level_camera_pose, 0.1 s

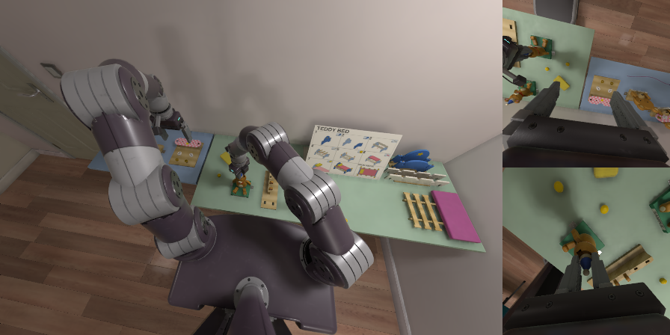R -55 770 412, 0 100 0, 65 0 76, 22. L -304 532 456, 0 100 0, -99 0 14, 94. Base. Camera 915, 0 86 51, 100 0 0
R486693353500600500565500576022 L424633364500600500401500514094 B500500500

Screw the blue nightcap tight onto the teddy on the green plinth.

R486693353500600501567499575039
